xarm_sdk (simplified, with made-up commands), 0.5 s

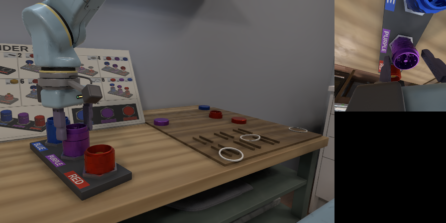R 519 389 71, 0 0 -100, 61 -79 -1, 62. Base. Camera 73 430 206, 83 -51 -21, -52 -85 2
arm.set_servo_cartesian([519.2, 388.6, 70.8, -179.7, 0.0, 37.6])
arm.set_gripper_position(734)
base.move(0.0, 0.0, 0.0)

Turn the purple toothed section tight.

arm.set_servo_cartesian([518.7, 383.0, 70.9, -179.7, -0.1, 47.1])
arm.set_gripper_position(220)
